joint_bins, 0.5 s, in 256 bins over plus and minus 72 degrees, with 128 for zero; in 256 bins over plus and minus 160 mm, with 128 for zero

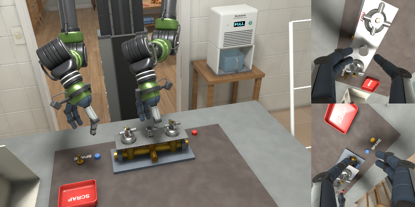R joints 4 13 105 27 -88 142, 577 -208 179, 0 0 -100, -76 -65 0, 55, tips 0 -37 145, 12 35 146, -12 35 147. L joints -28 21 91 -24 -85 -140, 578 -3 160, -7 -2 -100, 96 26 -7, 46, tips 0 33 146, 12 -31 147, -12 -30 146. Torso joints 790. Base. Camera 1346 -131 693, -84 17 -51, 22 98 -4

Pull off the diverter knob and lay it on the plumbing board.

128 128 128 128 128 128 113 128 128 128 128 128 128 128 128 128 128 127 124 128 133 129 93 128 128 128 128 128 128 128 128 128 128 128 128 128
